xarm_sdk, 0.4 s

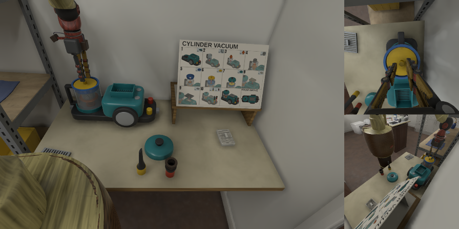R 731 -3 224, -1 0 -100, 99 -16 -1, 28. Camera -117 -231 703, 73 -18 -65, -18 -98 8
arm.set_servo_cartesian([731.0, -3.0, 224.4, -179.5, -0.2, 80.8])
arm.set_gripper_position(180)

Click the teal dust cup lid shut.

arm.set_servo_cartesian([689.0, -49.3, 255.2, -179.3, -0.2, 80.8])
arm.set_gripper_position(240)
